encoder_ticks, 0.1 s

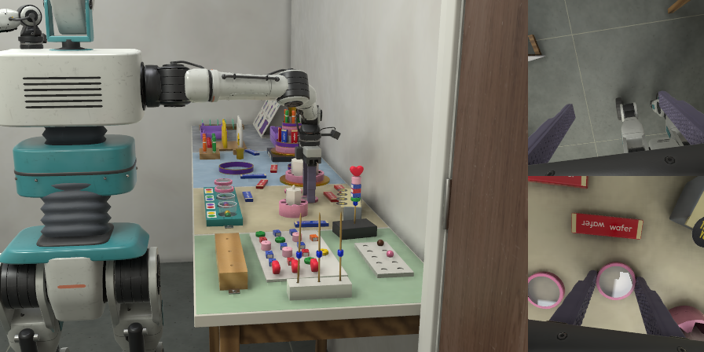R joints 80 81 -104 66 -81 68 -107, 373 -645 17, -1 0 -100, -100 0 1, 59. L joints 119 42 -95 106 -65 98 -115, 406 172 312, 0 0 -100, 0 -100 0, 128. Torso joints 378. Base. Camera -1486 -282 556, 96 -11 -24, -12 -99 0
2958,2974,868,2798,1122,2825,828,59,3407,2523,964,3253,1310,3160,740,128,378,0,0,2048

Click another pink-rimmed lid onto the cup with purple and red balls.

2996,3002,895,2837,1090,2882,848,53,3407,2523,964,3253,1309,3160,740,128,378,0,0,2048
